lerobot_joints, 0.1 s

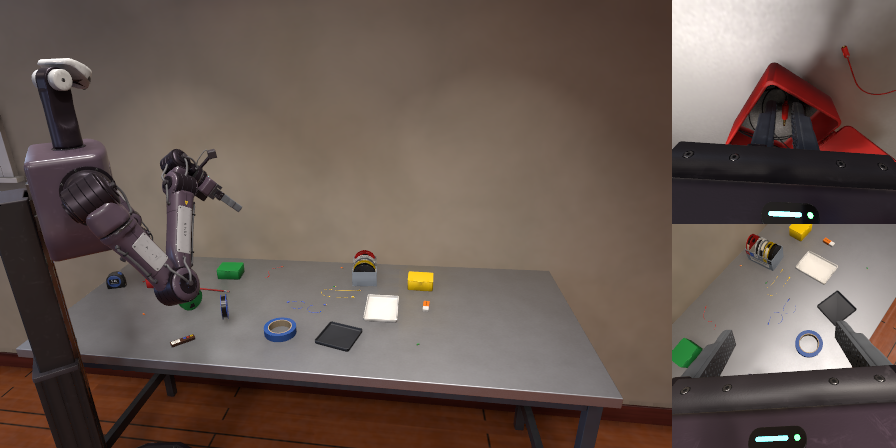R joints 27 8 -39 134 -12 -116 50, 454 -39 1293, 70 0 -71, 0 -100 0, 110. L joints 22 85 -88 92 -14 -5 -99, 253 496 843, 17 -3 -98, 19 98 1, 16. Torso joints 926. Base. Camera 62 -1382 1733, 46 81 -36, 86 -51 -4
{"right_j1.pos": 26.6, "right_j2.pos": 8.1, "right_j3.pos": -38.7, "right_j4.pos": 134.4, "right_j5.pos": -12.4, "right_j6.pos": -115.6, "right_j7.pos": 50.3, "right_grip.pos": 100, "left_j1.pos": 21.7, "left_j2.pos": 85.2, "left_j3.pos": -87.9, "left_j4.pos": 92.0, "left_j5.pos": -13.8, "left_j6.pos": -5.3, "left_j7.pos": -99.2, "left_grip.pos": 15, "t1.pos": 925.6, "forward.pos": 0.0, "left.pos": 0.0, "turn_left.pos": 0.0}

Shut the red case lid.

{"right_j1.pos": 26.6, "right_j2.pos": 8.2, "right_j3.pos": -38.8, "right_j4.pos": 134.5, "right_j5.pos": -12.4, "right_j6.pos": -115.6, "right_j7.pos": 50.3, "right_grip.pos": 100, "left_j1.pos": 22.3, "left_j2.pos": 87.8, "left_j3.pos": -87.2, "left_j4.pos": 94.7, "left_j5.pos": -15.4, "left_j6.pos": -5.0, "left_j7.pos": -99.2, "left_grip.pos": 19, "t1.pos": 925.7, "forward.pos": 0.0, "left.pos": 0.0, "turn_left.pos": 0.0}
